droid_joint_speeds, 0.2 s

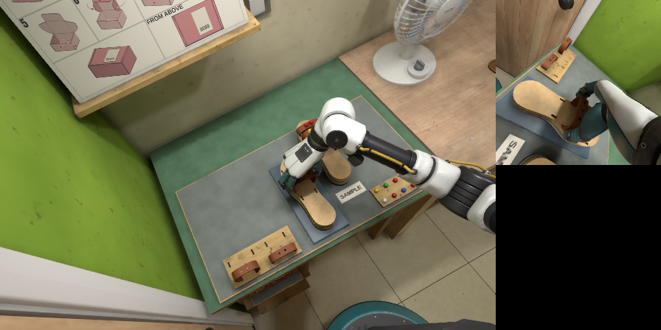R joints 20 40 94 68 -86 -44, 481 -370 108, 0 0 -100, 63 78 0, 75, tips 16 1 124, 24 91 126, 6 91 125, -10 43 56, -22 42 51. Torso joints 451. Base. Camera 348 -29 896, 33 -37 -87, -90 -40 -17

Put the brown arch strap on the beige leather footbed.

[0.00, 0.00, 0.00, 0.00, 0.00, 0.00, 0.37, -0.002, -0.025, 0.002, 0.004, 0.017, -0.004, 0.000, 0.008, 0.001, 0.000, 0.000, 0.000, 0.000, 0.000, 0.000, 0.000, 0.000, 0.000, 0.00]
